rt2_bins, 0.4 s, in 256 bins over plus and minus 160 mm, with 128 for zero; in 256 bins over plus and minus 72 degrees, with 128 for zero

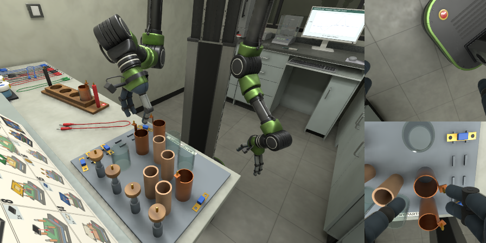R 494 -85 1019, -1 -1 -100, -32 -95 1, 49, tips 0 -33 146, 12 33 147, -12 32 146. L 166 315 674, -11 -10 -99, -69 -71 15, 126, tips 0 75 145, 12 -74 147, -12 -74 147. Base. Camera 915 205 1337, -79 -26 -56, -35 93 6

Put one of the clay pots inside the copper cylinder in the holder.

0 158 195 121 128 127 149 156 128 128 128 128 128 128 128 128 128 128 128 128 128 128 128 0 128 128 128 128 128 128 128 128 128 128 128 128
